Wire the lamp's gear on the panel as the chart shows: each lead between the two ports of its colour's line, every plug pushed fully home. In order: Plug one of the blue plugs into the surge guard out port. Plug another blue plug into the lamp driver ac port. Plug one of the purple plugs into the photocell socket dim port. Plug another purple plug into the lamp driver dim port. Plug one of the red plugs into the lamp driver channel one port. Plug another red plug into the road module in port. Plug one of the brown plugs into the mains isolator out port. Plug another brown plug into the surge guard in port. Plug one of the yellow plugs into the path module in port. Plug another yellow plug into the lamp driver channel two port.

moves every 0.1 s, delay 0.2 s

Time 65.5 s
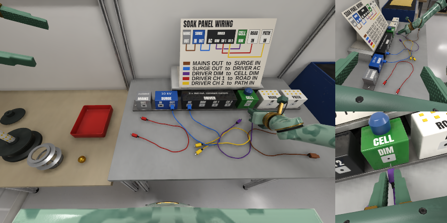C551 R599627353498555584600500502012e633555258 L431533325589539525517522404110e367551252 E500552

R500499500
hold
hold
R500500502499501500500
R500501504498501500500
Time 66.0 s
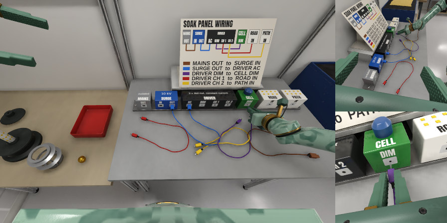C551 R598627354497551586600500503012e633555258 L431533325589539525517522404110e367551252 E500552

R500501505498501500500
R500500505498501500500
R500499504
R500499505
R500500506
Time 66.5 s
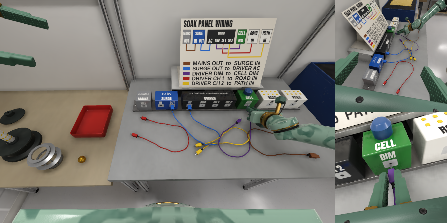C551 R598628356499554584600500501012e632555260 L431533325589539525517522404110e367551253 E500552

R500499507
R501499509
R500499510
R500499512
R500499514
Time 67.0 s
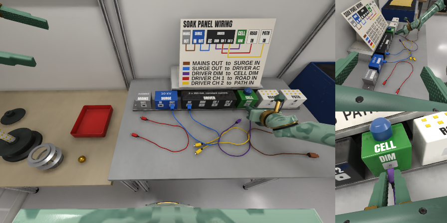C551 R598628358499555584600501501012e632555262 L431533325589539525517522404110e367551253 E500552

R500498515
R500498515
R500498514
R499499514
R499499515
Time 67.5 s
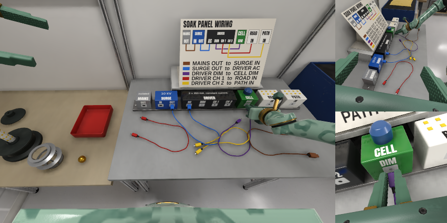C551 R598628360499555584600500501012e631556264 L431533325589539525517522404110e367551253 E500552

R499499515
R500501501500500500500
R499500500501500500500
hold
hold
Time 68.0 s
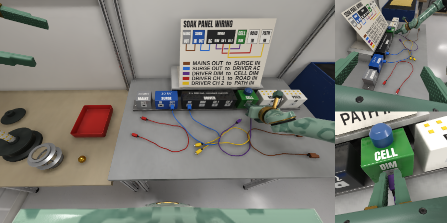C551 R599628360500555584600500500012e631555263 L431533325589539525517522404110e366551252 E500552

hold
hold
R498500499502499501500
R498500498
hold
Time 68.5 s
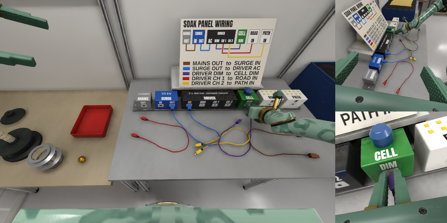C551 R599628361499554584600500501012e631556263 L431533325589539525517522404110e366551252 E500552

hold
R498500499502499500500
R498500501504499500500
R498500503505499500500
R498500505505499500500
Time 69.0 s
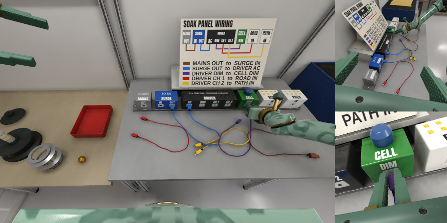C551 R599628361499551586600500501012e631557263 L431533325589539525517522404110e367551253 E500552

R498500506504500500500
R499500508
hold
R499501509
hold
